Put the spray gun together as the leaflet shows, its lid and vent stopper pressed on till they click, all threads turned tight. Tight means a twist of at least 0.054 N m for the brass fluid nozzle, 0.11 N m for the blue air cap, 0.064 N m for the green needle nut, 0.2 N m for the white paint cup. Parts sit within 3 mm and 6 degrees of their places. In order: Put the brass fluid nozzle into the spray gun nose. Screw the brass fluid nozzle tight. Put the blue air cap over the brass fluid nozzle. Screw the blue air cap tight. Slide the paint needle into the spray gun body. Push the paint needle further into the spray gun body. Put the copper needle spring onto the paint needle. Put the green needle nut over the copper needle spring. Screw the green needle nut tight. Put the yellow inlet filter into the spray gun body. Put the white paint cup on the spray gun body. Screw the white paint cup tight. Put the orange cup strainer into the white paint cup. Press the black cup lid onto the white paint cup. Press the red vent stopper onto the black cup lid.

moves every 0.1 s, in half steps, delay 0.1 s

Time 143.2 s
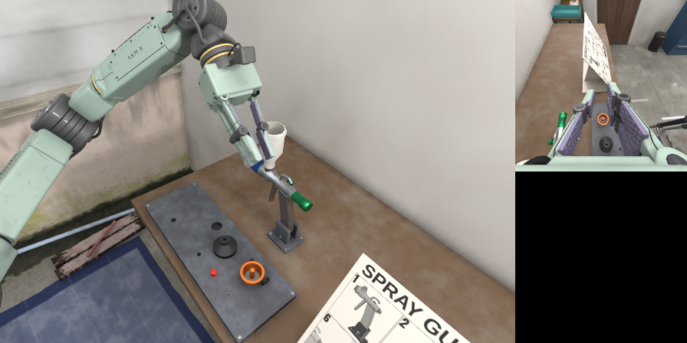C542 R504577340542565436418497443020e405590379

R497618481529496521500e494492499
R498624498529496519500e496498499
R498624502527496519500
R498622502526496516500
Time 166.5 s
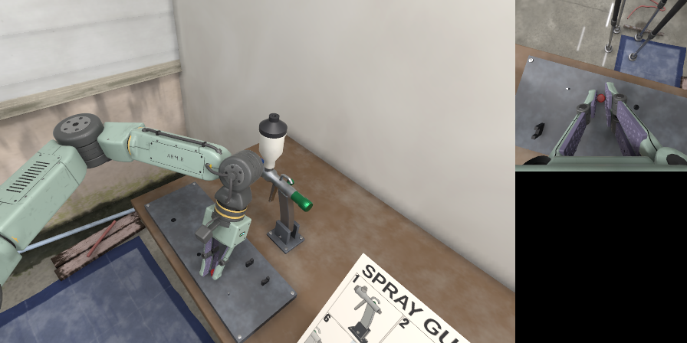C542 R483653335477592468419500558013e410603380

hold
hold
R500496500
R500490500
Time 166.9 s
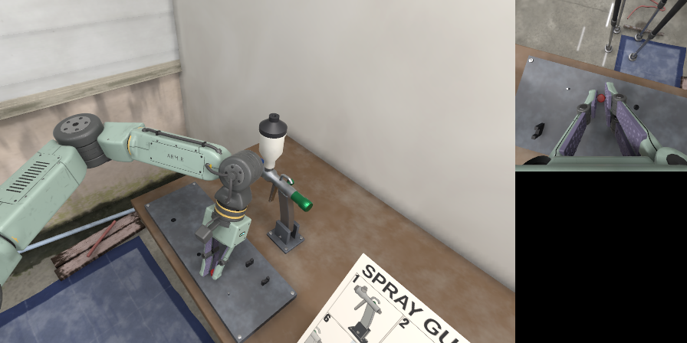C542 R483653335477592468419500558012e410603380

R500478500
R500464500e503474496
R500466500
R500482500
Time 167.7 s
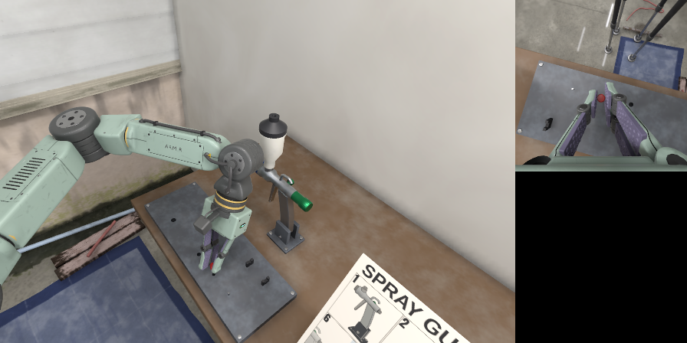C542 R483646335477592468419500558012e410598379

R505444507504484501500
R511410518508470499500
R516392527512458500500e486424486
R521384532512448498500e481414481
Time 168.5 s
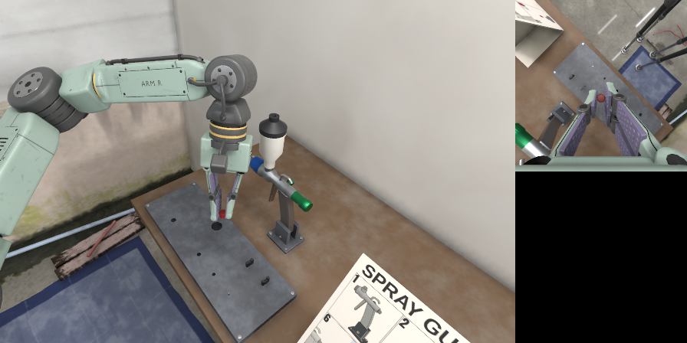C542 R489609345496596472400497503012e406575374

R523386534505428493500e498470486
R522386536501426494500e505472485
R524388538499428494500e511472482
R531392548497430493500
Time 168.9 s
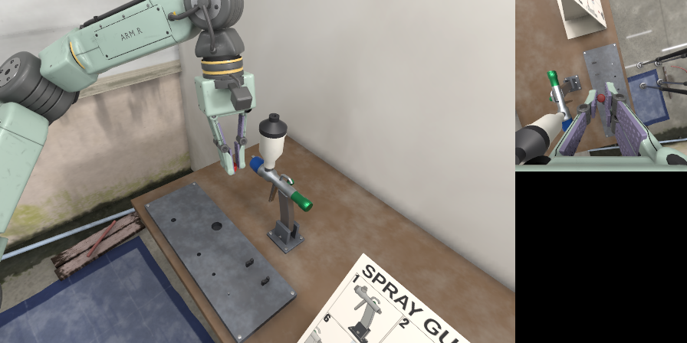C542 R494584352513597477412501453012e405567370

R539402559495432491500
R548430577493438491500e535482481
R558460593491442490500
R561496597491452492500
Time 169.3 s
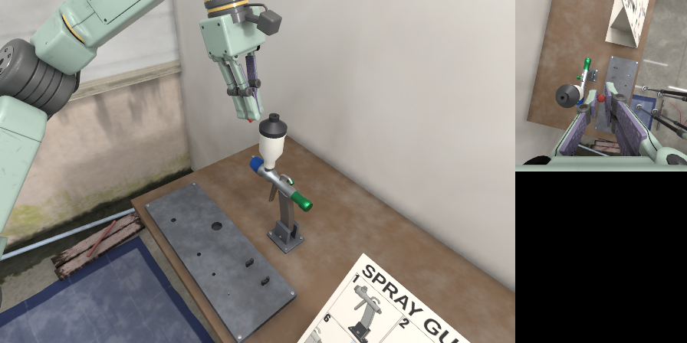C542 R502566365528594483443502418012e410560365

R554516590495462493500
R538532563497474493500
R520542536499486496500
R510532516
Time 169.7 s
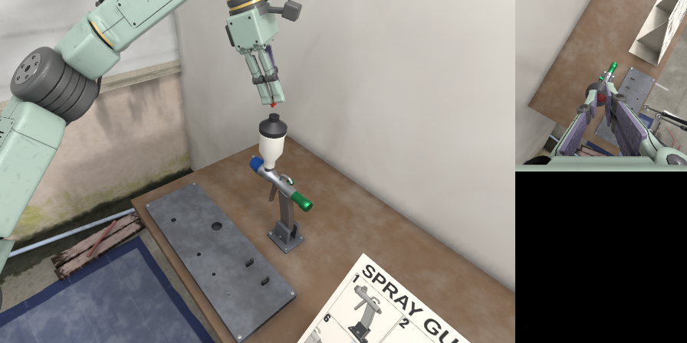C542 R511569381536592486464500407012e419562364

hold
hold
hold
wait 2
R500504498500500502500
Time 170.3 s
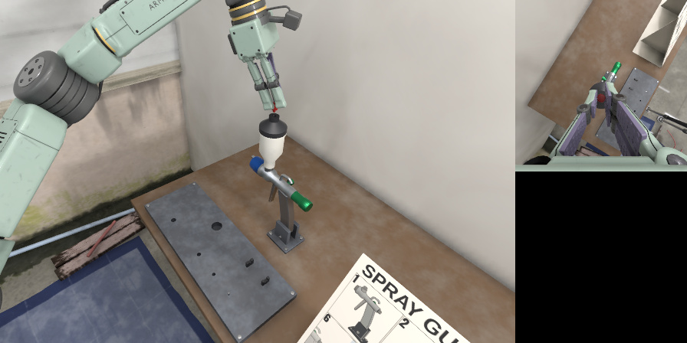C542 R512572382536592486465500406012e418565366

R501506496501500504500
R500506498
R500504498
R500508500
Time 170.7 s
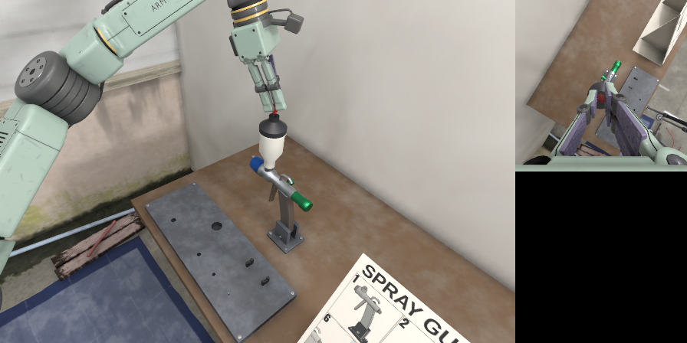C542 R512573381535593487465500406012e418564365

R500510500
R500512500
R500510500
R500508500
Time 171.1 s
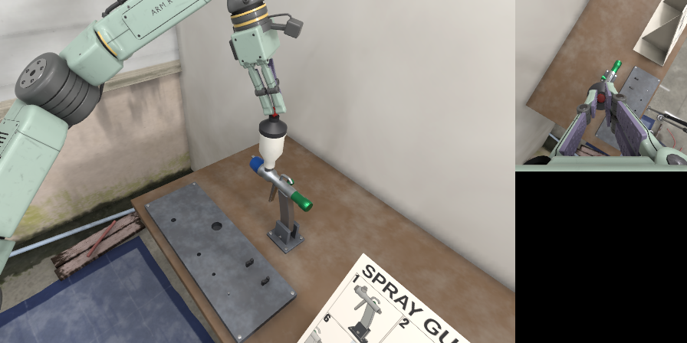C542 R512575381535593487465500406012e418565366

hold
hold
R500508500
R500514500
R500522500e489504504
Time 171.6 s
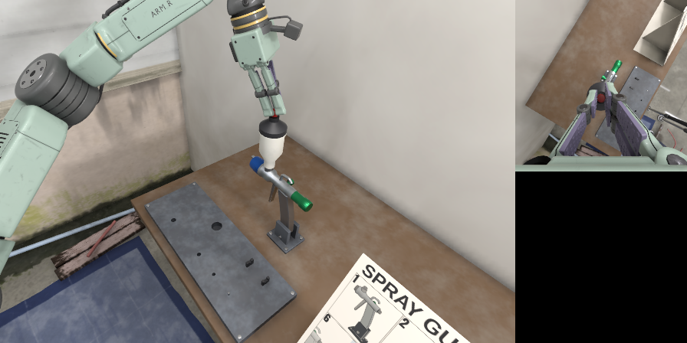C542 R512575381535593487465500406012e417566367

R500528502
R500528502
hold
hold
R500518500
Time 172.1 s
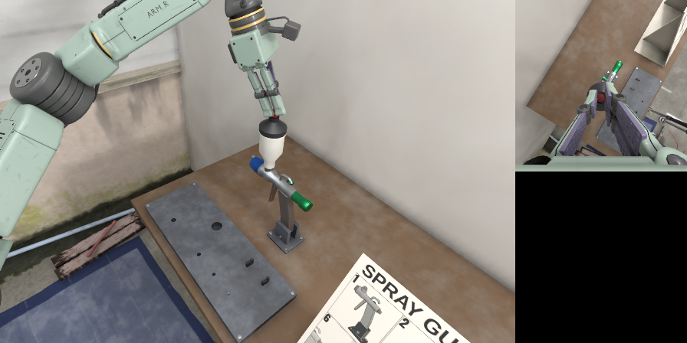C542 R512576381537592488465501406012e415566367

R500510500
R500502500
R500496500
hold
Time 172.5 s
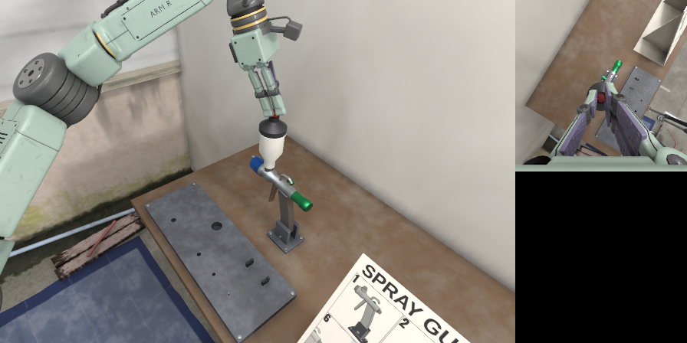C542 R512576381535593487465500406012e417566367

hold
R498496500500500500515
hold
hold
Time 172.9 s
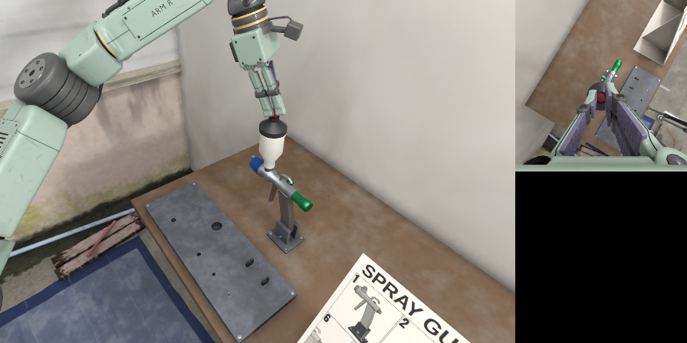C542 R512575381535593487465500406015e417565366

hold
hold
hold
R498496500
R492480499
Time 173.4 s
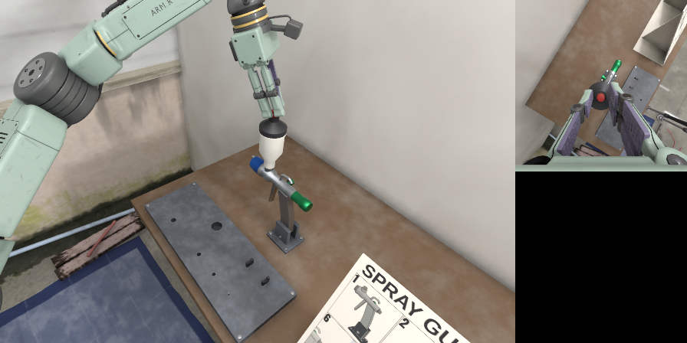C542 R512575381535593487465500406027e417565366

R481464495
R456474474
R429494452500500500533e412494518
R415508439e394502519
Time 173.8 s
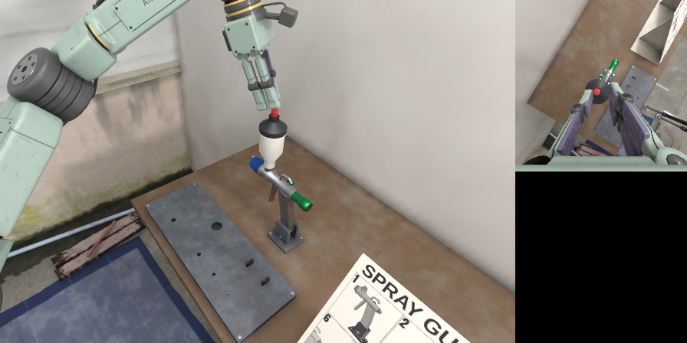C542 R508570379535593487465500406027e414563366

R413512437e398506514
R419514438e409510509
R426514443e422510505
R441512454e441510502
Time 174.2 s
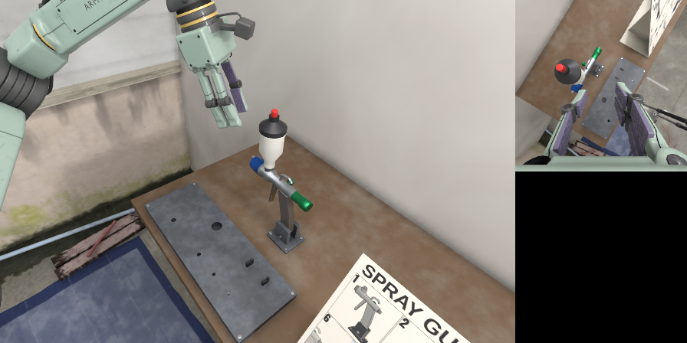C542 R491572366535593488465501406051e393564369

R457508469
R477504482
hold
hold
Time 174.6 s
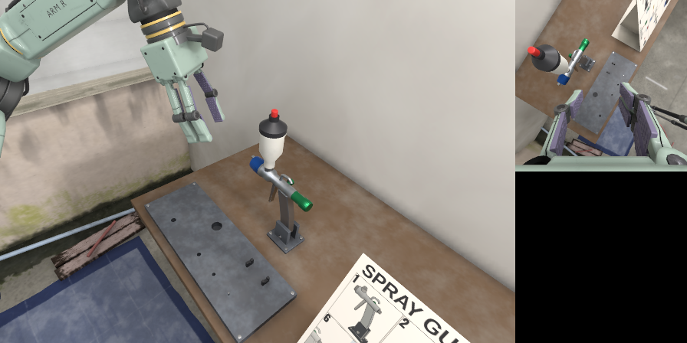C542 R481574359535593487465501406060e383565369

R500502500
hold
hold
hold
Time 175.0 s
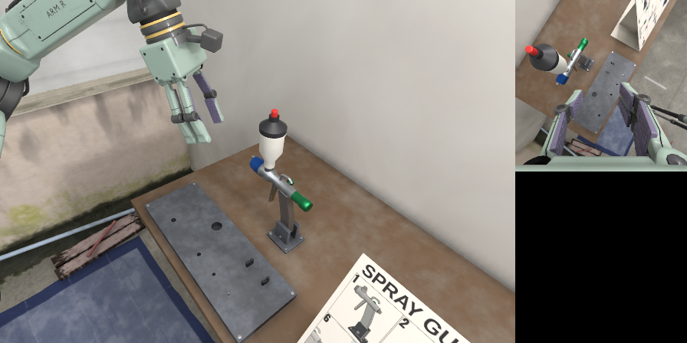C542 R481574359535593487465500406060e383565369

hold
hold
hold
hold
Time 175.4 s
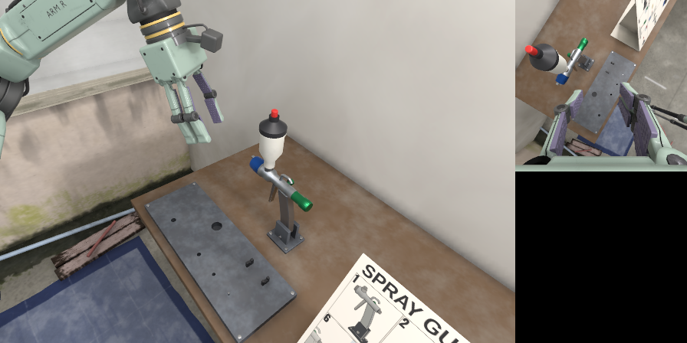C542 R481574359535593487465500406060e383565369

hold
hold
hold
hold
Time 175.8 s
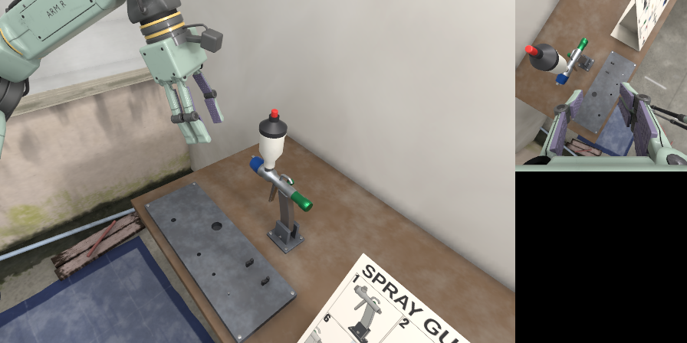C542 R481574359535593487465500406060e383565369

done
